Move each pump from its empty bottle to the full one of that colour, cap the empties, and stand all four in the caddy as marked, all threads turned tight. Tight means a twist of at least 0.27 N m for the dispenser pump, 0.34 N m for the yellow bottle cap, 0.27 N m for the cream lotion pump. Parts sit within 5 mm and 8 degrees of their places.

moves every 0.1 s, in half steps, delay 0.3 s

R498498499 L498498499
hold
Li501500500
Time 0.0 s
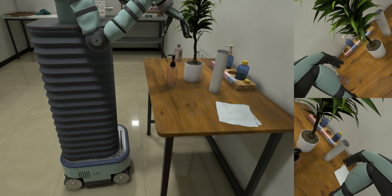C530 R530541455500600500598500518080t513490603i518589604m503590605e453542433 L506525538500600500402500482081t513510603i520411604m505411605e459508598

Lm501500500
Li502500500m502500500
R497496501
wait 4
R499498497501502498500
R505498494506508496500e498498484
R514496484516516494500e499496462
R523494473524526491500e496492439
R530490461534534487500e492486420
R538482449543538482500e485476401
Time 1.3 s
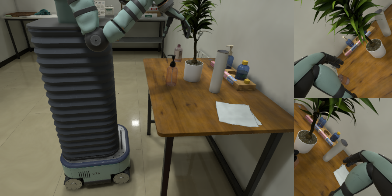C530 R532541453502600506599497512080t513490603i518589604m503590605e452542428 L506525538500600500402500482081t513510603i520411604m505411605e459508598

R541470442550542476500e482464389
R541456437557540475500e478450383
R537442436562534473500e476436382
R531428440564528474500e475422388 L497496501
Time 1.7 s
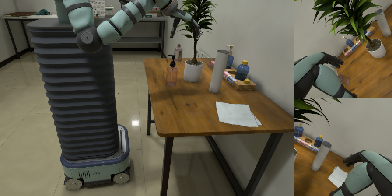C530 R541537444521592533597486480080t513490603i518589604m503590605e450536408 L506525538500600500402500482081t513510603i520411604m505411605e459508598

R522420446565520477500e477412400
R513414456563510478500e479408414
R506416468558502482500e485412430
R499424478551498488500e489418447
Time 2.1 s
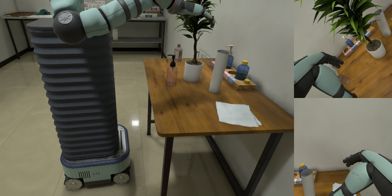C530 R549521431545563564587486452080t513490603i518589604m503590605e445519383 L506525537500600500402500482081t513510603i520411604m505411605e459508598

R496434485542496490500e493430462
R494448493531494494500e496446474
R495468498519494497500e499466487
R496482500510498498500e500486496
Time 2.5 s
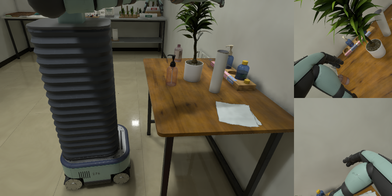C530 R550504426550529582586497449080t513490603i518589604m503590605e442501370 L506525537500600500402500482081t513510603i520411604m505411605e459508598

Re500500500
hold
hold
hold
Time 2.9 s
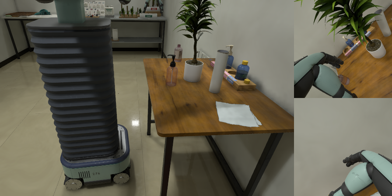C530 R550500425548520585587500451080t513490603i518589604m503590605e442496368 L506525537500600500402500482081t513510603i520411604m505411605e459509598

hold
hold
R494494504
R494492504
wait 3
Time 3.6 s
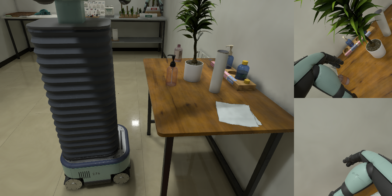C530 R549500425548520585587500451080t513490603i518589604m503590605e442497368 L506525537500600500402500482081t513510603i520411604m505411605e459508598

L498494499500502500500
L500484489500510500500e514478502
L503470473499522502500e531452505
L505454460500532504500e542428503
L502438451502540505500e549404502
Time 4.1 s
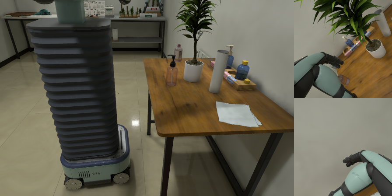C530 R549499426548521585587500451080t513490603i518589604m503590605e442497368 L506524537500600500401500483081t513510603i520411604m505411605e460506599

L498424445500546504500e548380500
L493414442500548504500e540366498
L485404445499546502500e527358494
L481400450498542499500e511356490
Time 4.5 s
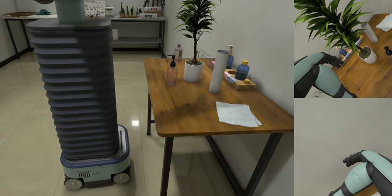C530 R549499426548521585587500451080t513490603i518589604m503590605e442497368 L507513527497600502401497510081t513510603i520411604m505411605e471486599

L477404453496538498500e497370492
L477412459495532498500e488388488
L479428469493524497500e484418493
L486446478495516498500e485440495
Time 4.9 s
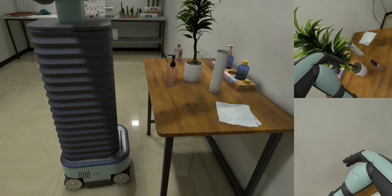C530 R549499425548520585587500451080t513490603i518589604m503590605e442496368 L505493515498600504409496542081t513510603i520411604m505411605e474454597

L491468490496508498500e491468496
Le497492501
hold
hold
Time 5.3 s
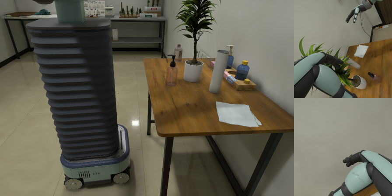C530 R549499425548520585587500451080t513490603i518589604m503590605e442497368 L501480508500600501417500556081t513510603i520411604m505411605e471441595

hold
hold
hold
L495494502
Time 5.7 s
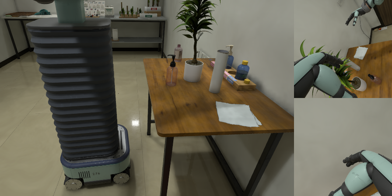C530 R549499425548521585587500451080t513490603i518589604m503590605e442497368 L501479508500600500417500556081t513510603i520411604m505411605e471441595

L494494504
hold
hold
hold
R497498501 L497500501
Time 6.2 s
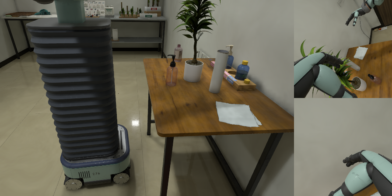C530 R549499425548521585587500451080t513490603i518589604m503590605e442497368 L501479508500600500417500556081t513510603i520411604m505411605e471440595

R497504501e502510501 L497504501e500504500
R499514502e501524503 L497512503e497508501
R498520504e501532503 L497522503e499516502
R497524503e501538503 L499526502e500524500
R497534501e501546503 L499534502e502532501
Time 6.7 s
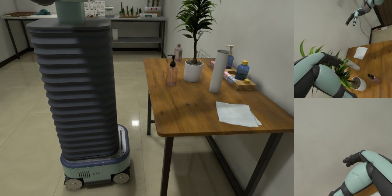C530 R550502425548521585587500451080t513490603i518589604m503590605e442499369 L501481508500600500417500556081t513510603i520411604m505411605e471441595

R499542502e501550503 L497540501e504536502
R499544502e500552504 L497544501e506538501
R497546501e500552504 L497548503499500502500e508540501
R497542503e501548503 L497544503e508538501
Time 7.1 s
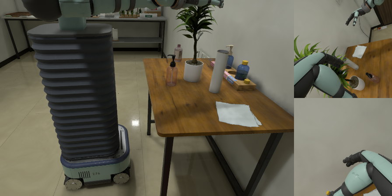C530 R550510426548521585587500451080t513490603i518589604m503590605e442509369 L501489508500600500417500556081t513510603i520411604m505411605e471448595

R497538503499498502500e501546503 L498538504e508536501
R497532503e502540501 L499532502e506534501
R497534503e502540501 L497534501e509536500
R497534501e502542501 L497536501e509536500
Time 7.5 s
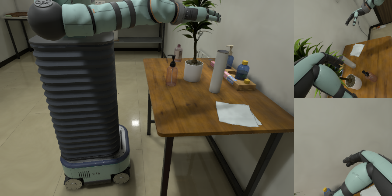C530 R550521425548521585587501451080t513490603i518589604m503590605e442520370 L501500508499600500417499556081t513510603i520411604m505411605e473457596

R499536502e502542501 L497536501e508536501
R499538502e501544503 L497540503e511538500
R497532501e501540503 L498534504e511536500
R497532503e502538501 L497532501e511534500
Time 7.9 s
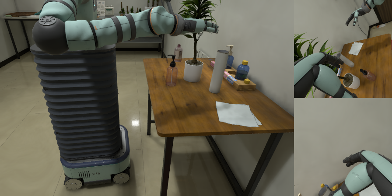C530 R550530426547522585587501451080t513490603i518589604m503590605e442529370 L501509508499600500417499556081t513510603i520411604m505411605e475464596

R497538503e502542501 L497538501e511536500
R499538502e502544501 L497540501e513540501
R499538502e502544501 L499538502e513540501
R497538501e502544501 L498538504e513538501
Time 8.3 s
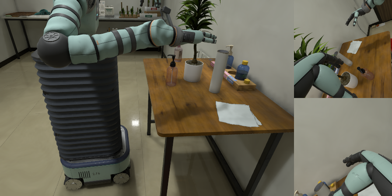C530 R550539426547522585587501451080t513490603i518589604m503590605e442539371 L501518508499600500417500556081t513510603i520411604m505411605e477472596

R497538501e502546501 L497540503e514540502
R497540503e502546501 L497540501e515542500
R499544502e503548503 L497544501e518544499
R499538502e503544503 L497540501e517540501
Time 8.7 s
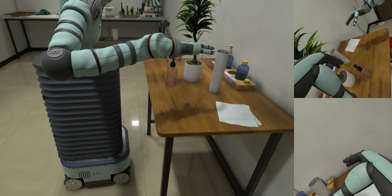C530 R550548426547522585587501451080t513490603i518589604m503590605e442549371 L502527508499600500417500556081t513510603i520411604m505411605e480481597

R497532503e502538501 L497534501e513536499
R496536500e502542501 L497536501e515538500
R497540501e503548503 L497540501e517542501
R499538502e504544502 L497538501e517540501
